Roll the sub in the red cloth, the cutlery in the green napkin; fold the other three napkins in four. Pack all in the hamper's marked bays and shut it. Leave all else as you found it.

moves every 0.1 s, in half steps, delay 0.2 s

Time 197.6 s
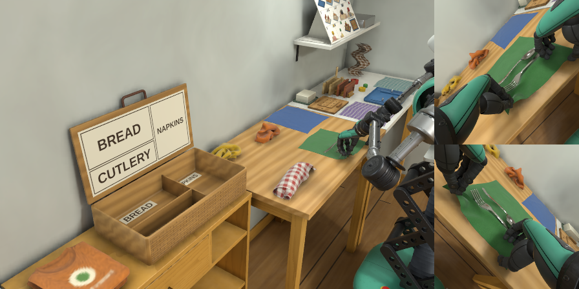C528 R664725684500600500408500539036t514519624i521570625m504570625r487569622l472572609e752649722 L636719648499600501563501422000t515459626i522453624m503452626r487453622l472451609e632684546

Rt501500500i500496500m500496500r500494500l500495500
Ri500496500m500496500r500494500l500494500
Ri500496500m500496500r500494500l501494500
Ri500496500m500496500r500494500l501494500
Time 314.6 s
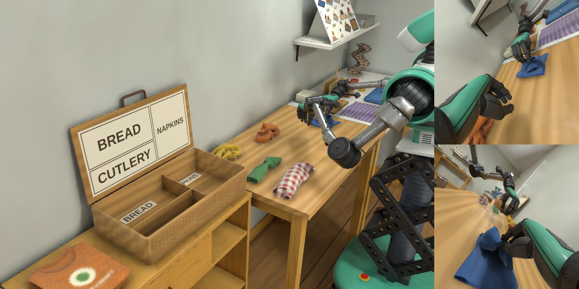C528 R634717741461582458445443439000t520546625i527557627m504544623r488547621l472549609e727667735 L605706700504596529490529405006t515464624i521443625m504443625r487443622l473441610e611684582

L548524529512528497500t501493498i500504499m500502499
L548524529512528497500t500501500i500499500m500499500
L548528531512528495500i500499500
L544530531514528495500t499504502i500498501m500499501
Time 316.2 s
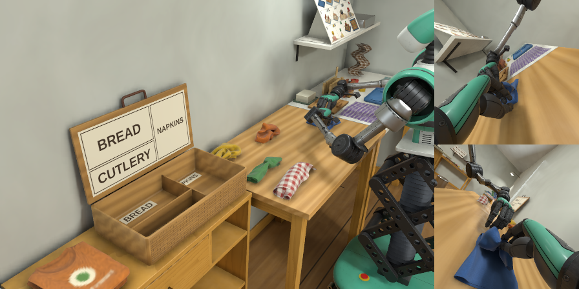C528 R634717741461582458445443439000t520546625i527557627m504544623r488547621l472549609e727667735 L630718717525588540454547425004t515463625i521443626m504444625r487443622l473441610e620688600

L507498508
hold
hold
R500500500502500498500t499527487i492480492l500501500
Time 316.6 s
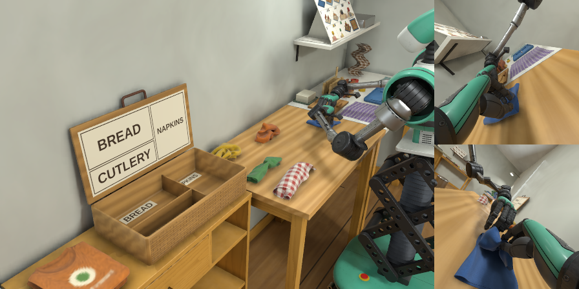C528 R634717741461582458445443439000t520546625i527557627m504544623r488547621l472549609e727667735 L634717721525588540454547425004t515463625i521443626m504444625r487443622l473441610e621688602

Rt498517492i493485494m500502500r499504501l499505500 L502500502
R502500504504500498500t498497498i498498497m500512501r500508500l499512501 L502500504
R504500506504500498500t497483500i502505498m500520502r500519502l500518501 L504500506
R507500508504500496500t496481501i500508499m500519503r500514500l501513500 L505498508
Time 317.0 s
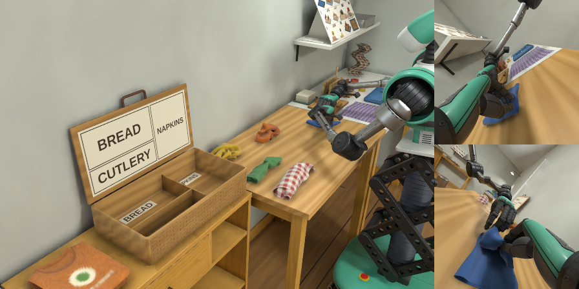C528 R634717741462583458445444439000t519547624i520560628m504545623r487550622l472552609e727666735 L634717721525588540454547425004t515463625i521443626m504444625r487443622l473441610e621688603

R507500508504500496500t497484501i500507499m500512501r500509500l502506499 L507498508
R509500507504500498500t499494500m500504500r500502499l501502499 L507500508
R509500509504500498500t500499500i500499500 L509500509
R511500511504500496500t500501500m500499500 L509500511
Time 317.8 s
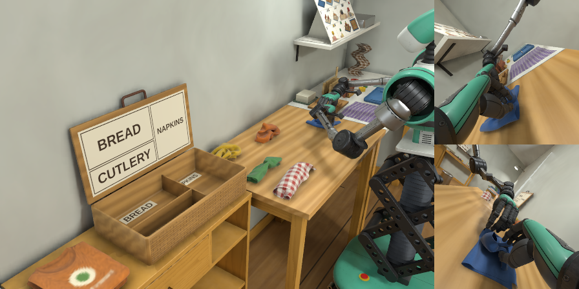C528 R638718746467587464442451435022t515528624i521565626m504565625r488566622l473568609e729664736 L637717725525588540454547425004t515463625i521443626m504444625r487443622l473441610e622687606

R518498521508500493500e507482508 L515502519
R520498525508500493500 L518504521
R522498526508500493500 L518504521
R524498526508500493500 L520506523
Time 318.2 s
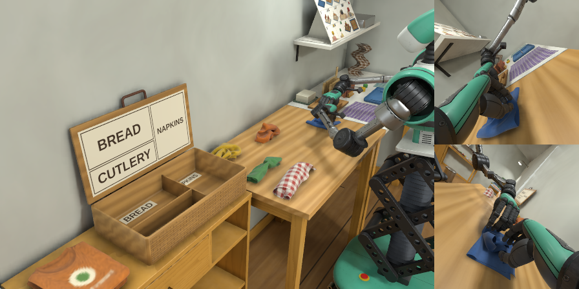C528 R641717750470590468440456433022t515528624i521565626m504565625r488566622l473568609e730661738 L639718729525588540454547425004t515463625i521443626m504444625r487443622l473441610e624687610

R522496528508500493500 L520504523
R522494526506500494500 L520504523
R520494525508500493500 L520504521
R520492523510502493500 L520502521e501490520
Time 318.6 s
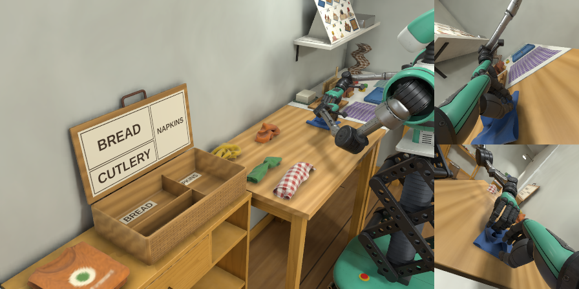C528 R646717755475593472438463431022t515528624i521565626m504565625r488566622l473568609e732659739 L643719733525588540454547425004t515463625i521443626m504444625r487443622l473441610e627686615

R518490521509506491500 L518502521e495486520
R517484519509506491500 L518500521e497486520
R516480521509506491500 L520502521e501488520
R515476519509506491500 L520502521e504488522
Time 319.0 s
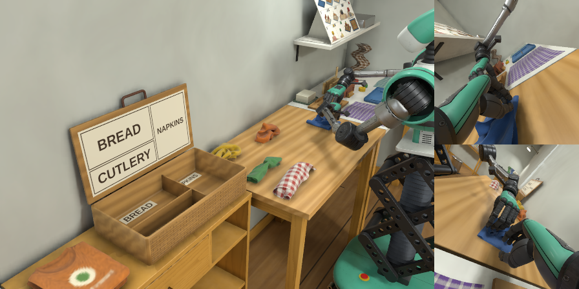C528 R650715760479596479434470431022t515528624i521565626m504565625r488566622l473568609e735656739 L647720738525588540454547425004t515463625i521443626m504444625r487443622l473441610e627683619

R515478517507506491500 L517502519e505488520
R511484511 L509500511e503492512
R502494504502502498500 L504498504e500498504
hold
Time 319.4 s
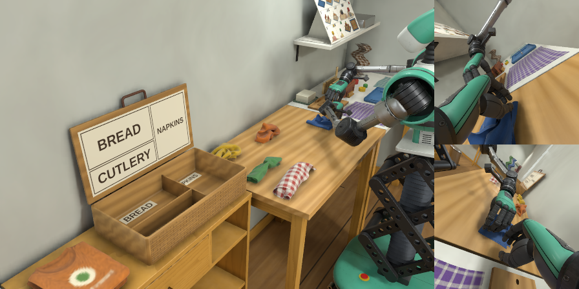C528 R654711765484598485430479432022t515528624i521565626m504565625r488566622l473568609e738652740 L651720742525588540454547425004t515463625i521443626m504444625r487443622l473441610e628681623

hold
hold
L500500500
R502494500500502500500 L500490500498500502500
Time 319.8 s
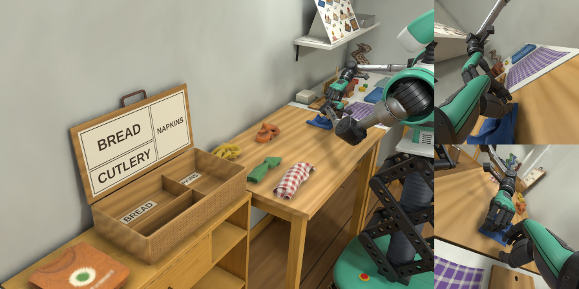C528 R654711765485598486429479432022t515528624i521565626m504565625r488566622l473568609e738652740 L651720742525588540454547425004t515463625i521443626m504444625r487443622l473441610e628681623

R502486498502508498500 L498472498494500504500e472478502
R502480498504512496500 L496460496492500505500e456464501
R500480496504512496500 L495458492490500505500e454460501
R500484496504512496500 L495462488490500505500e460464499
R502486498504514496500 L491466487490500505500
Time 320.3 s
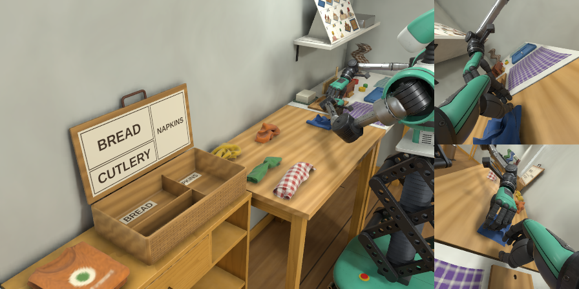C528 R654708765486598488425482436022t515528624i521565626m504565625r488566622l473568609e741650740 L651715742522590537453543423004t515463625i521443626m504444625r487443622l473441610e621675623

R502488496504518494500 L487472481490496505500
R499492492504522494500 L478476474488486505500
R497494488502526494500 L465478460486478505500
R497494484502528494500 L450478448486476505500
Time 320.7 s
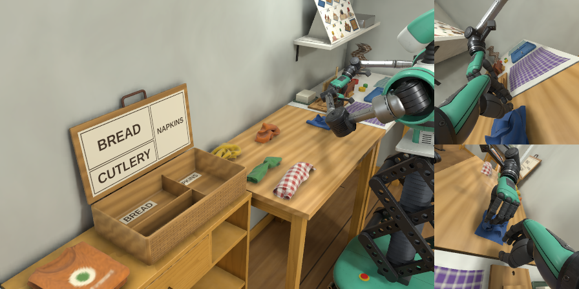C528 R654706764490599493416487447022t515528624i521565626m504565625r488566622l473568609e746647740 L647708738517594530455535418004t515463625i521443626m504444625r487443622l473441610e614670621

R494494478502528494500 L437482436486476505500
R492494477504528494500 L429484431486478503500
R492496475504528494500 L427486433486478503500
R492498475504530494500 L429488437486476505500
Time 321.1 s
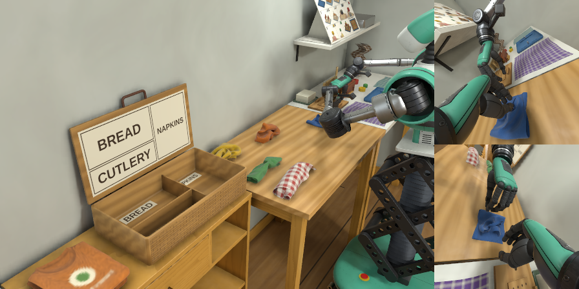C528 R653705761493600496408492462022t515528624i521565626m504565625r488566622l473568609e751643739 L637704727509596525468526409004t515463625i521443626m504444625r487443622l473441610e605668609

R494498476502532496500 L431490441486474505500
R494498478500534496500 L436492447488472503500
R494498478500534496500 L438494452490470501500
R494498478500536498500 L441496456490468499500
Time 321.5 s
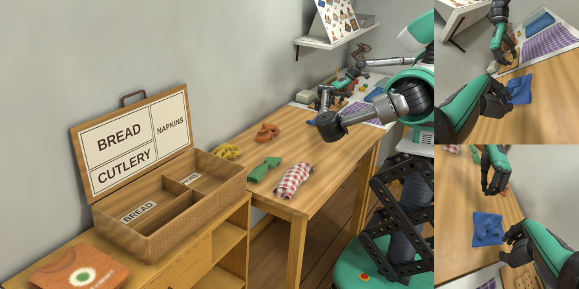C528 R652705756497600500401497484022t515528624i521565626m504565625r488566622l473568609e754641738 L621702714503598517484517403004t515463625i521443626m504444625r487443622l473441610e599666598

R494498478498536498500 L441496458490468499500
R494500476498536498500 L439496460490468501500
R495500482500528498500 L452498469492476501500
R497500492500516498500 L477500486496488500500
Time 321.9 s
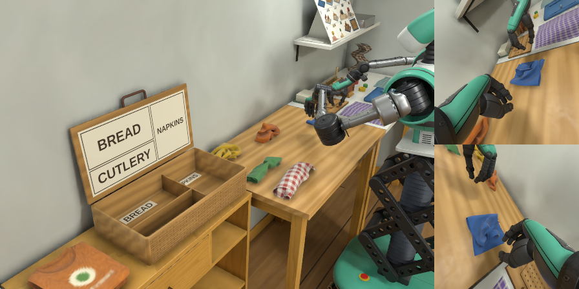C528 R650705751499600500401499512022t515528624i521565626m504565625r488566622l473568609e756639738 L607701703500599510510510401004t515463625i521443626m504444625r487443622l473441610e597665590

hold
R500498500
hold
hold
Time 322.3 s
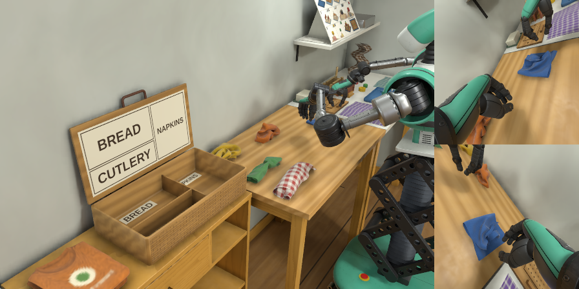C528 R650705750500600500402500520022t515528624i521565626m504565625r488566622l473568609e756640738 L604701701499600508515509402004t515463625i521443626m504444625r487443622l473441610e597665589

R487500483500512502500t500503500i500496500m500497500r500497500l500498500 L487498489500496500500
R472502468502526504500t500505500i500494500m500495500r500495500l500495500 L474496480500492500500
R465502460502534504500t500505500i500494500m500495500r500495500 L468496474498490500500
R465500464502536504500t500505500i500495500m500495500r500495500l500495500e467522508 L470498476498490500500
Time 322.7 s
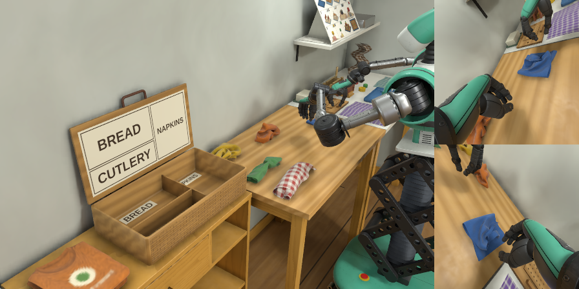C528 R647705747499600501404499528016t515531624i521562626m504563625r488563622l473565609e754641738 L601701700499600508518508402004t515463625i521443626m504444625r487443622l473441610e597664587

R468500468502534504500t500504500m500495500r500496500l500495500 L472498478498490500500
R468502470502534504500t500504499i500496499m500499500r500497500 L474498480498490500500
R470504472502534504500t501510497i500494498m500497499 L477496482498490500500
R470504476502534504500t500501500i500500499m500499500 L479496484500490500500
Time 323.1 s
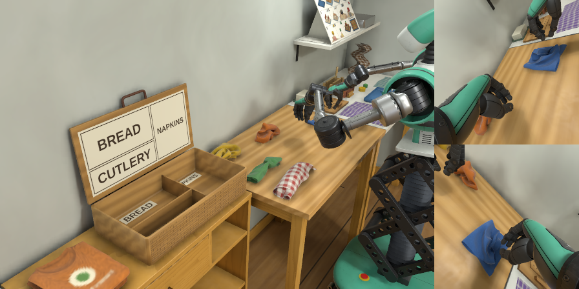C528 R641705741497600503412496548006t515536624i521557626m504557625r488558622l472560609e746647740 L596700695498600507524507403004t515463625i521443626m504444625r487443622l473441610e596663583

R472504478502534504500i500502500 L481498485500490500500
R475506482502536504500 L483500487498490500500
R477506484502536504500i500501501 L487498489498488498500
R479508486502534504500 L489498493498488500500
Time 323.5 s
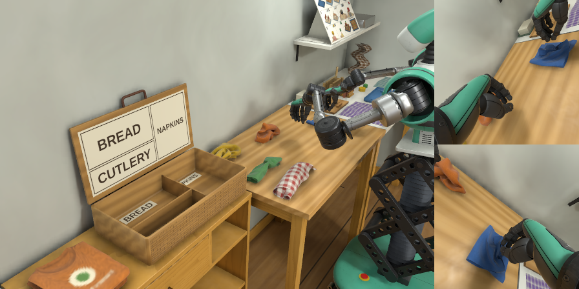C528 R634706736495600507430492571003t515538624i521556625m504556625r488557622l472558609e736655740 L591700692498600506532507406004t515463625i521443626m504444625r487443622l473441610e596663581

R479508490502534504500 L494498494498490500500
R481512493504532504500 L496498496498492500500
R482520495504526504500 L498498498500494500500
R482532497504520502500
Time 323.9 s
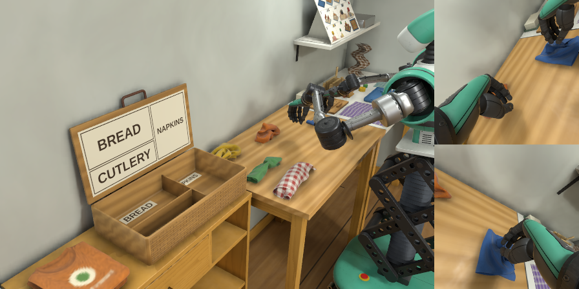C528 R630708734494599510447489584003t515538624i521556626m504556625r488557622l472558609e726662737 L590700690498600505539505408004t515463625i521443626m504444625r487443622l473441610e596663580

R482544499504516502500e467522486
R484550499504516502500
R484546503504516502500
R486536505504514502500
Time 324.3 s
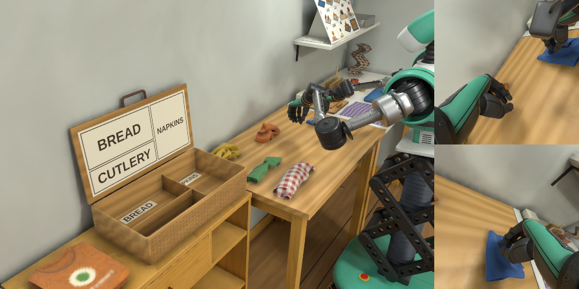C528 R627715734494599514460485590003t515538624i521556626m504556625r488557622l472558609e718667734 L590700690498600505540506409004t515463625i521443626m504444625r487443622l473441610e596663580

R489522511502510502500
R493510519
R498504528
R503504536
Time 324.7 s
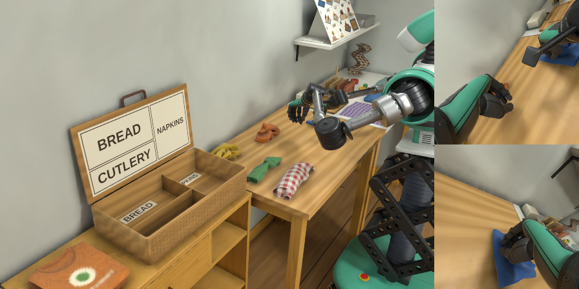C528 R624722737494599516468483593003t515538624i521556626m504556625r488557622l472558609e715670732 L589700690498600505540506409004t515463625i521443626m504444625r487443622l473441610e596663580

R505502542
R507502544
R509500545
R507502544e513484511
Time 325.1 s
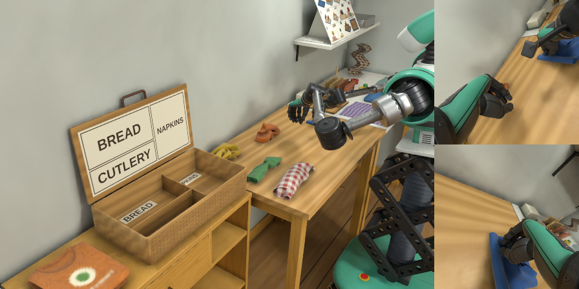C528 R625723744494599516468483593003t515538624i521556626m504556625r488557622l472558609e718669733 L590700690498600505540506409004t515463625i521443626m504444625r487443622l473441610e596663580

R507502546
R508500550
R508500552
R508500556
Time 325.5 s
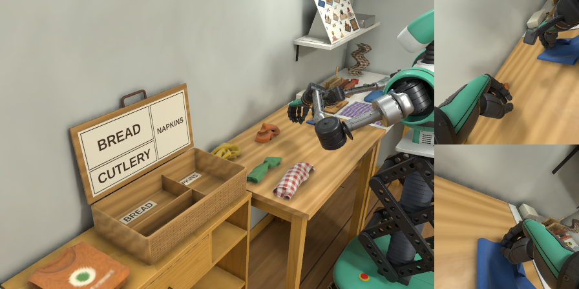C528 R626723755494599516468483593003t515538624i521556626m504556625r488557622l472558609e720666735 L589700690498600505540506409004t515463625i521443626m504444625r487443622l473441610e596663580

R508500552
R508500548
R507500536
R504496524
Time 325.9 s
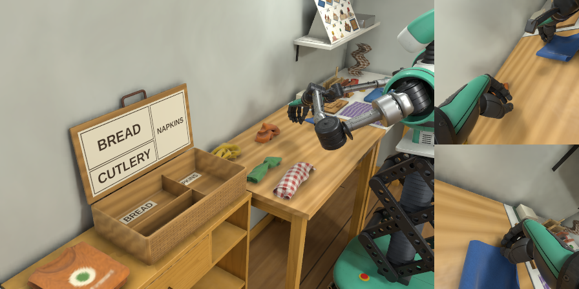C528 R628723765494599516468483593003t515538624i521556626m504556625r488557622l472558609e723664736 L590700690498600505540506409004t515463625i521443626m504444625r487443622l473441610e596663580

R503482510502500500500
R504464502
R508442495
R510432495e513472513
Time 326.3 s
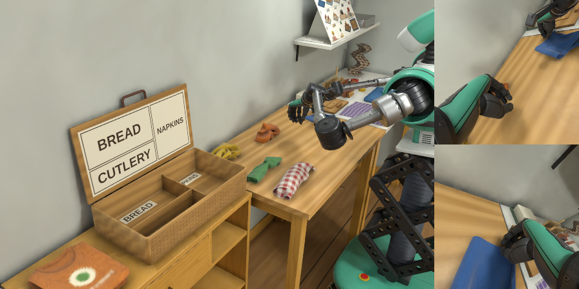C528 R629721768494598516468483593003t515538624i521556626m504556625r488557622l472558609e724663737 L589700690498600505540505409004t515463625i521443626m504444625r487443622l473441610e596663580

R506452496
hold
hold
hold
